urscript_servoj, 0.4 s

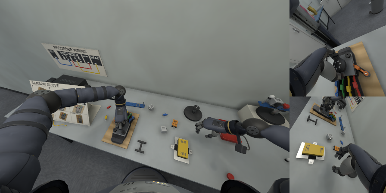R joints 61 97 -93 127 92 -28 -30, 340 -329 143, 0 0 -100, 64 77 -1, 30, tips 15 24 125, 24 70 125, 7 70 125, -10 40 66, -21 39 60. L joints 76 30 -104 82 111 -89 -129, 429 158 90, 0 -1 -100, 100 4 0, 49, tips 16 -14 124, 24 -78 125, 6 -78 125, -10 -43 56, -22 -42 51. Torso joints 799. Base. Head 0 48. Camera 129 0 689, 67 0 -74, 0 -100 0
servoj([1.0570, 1.6989, -1.6300, 2.2204, 1.6026, -0.4884, -0.5318]) # right
rq_move(175) # right
set_thumb([0.015, 0.024, 0.125]) # right
set_index([0.024, 0.070, 0.125]) # right
set_middle([0.007, 0.070, 0.125]) # right
set_ring([-0.010, 0.040, 0.066]) # right
set_little([-0.021, 0.039, 0.060]) # right
servoj([1.3334, 0.5260, -1.8167, 1.4366, 1.9414, -1.5587, -2.2440]) # left
rq_move(124) # left
set_thumb([0.016, -0.014, 0.124]) # left
set_index([0.024, -0.078, 0.125]) # left
set_middle([0.006, -0.078, 0.125]) # left
set_ring([-0.010, -0.043, 0.056]) # left
set_little([-0.022, -0.042, 0.051]) # left
set_torso([0.799])
set_base([0.000, 0.000, 0.0000])
set_head([-0.0003, 0.8363])

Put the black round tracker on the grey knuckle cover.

servoj([1.0560, 1.6963, -1.6314, 2.2185, 1.6007, -0.4865, -0.5307]) # right
rq_move(174) # right
set_index([0.024, 0.069, 0.125]) # right
set_ring([-0.010, 0.040, 0.065]) # right
set_little([-0.022, 0.040, 0.059]) # right
servoj([1.3964, 0.3845, -1.9388, 1.5140, 1.6952, -1.7148, -2.7299]) # left
rq_move(163) # left
set_thumb([0.016, -0.032, 0.122]) # left
set_index([0.023, -0.069, 0.124]) # left
set_middle([0.006, -0.068, 0.122]) # left
set_little([-0.021, -0.041, 0.051]) # left
set_torso([0.800])
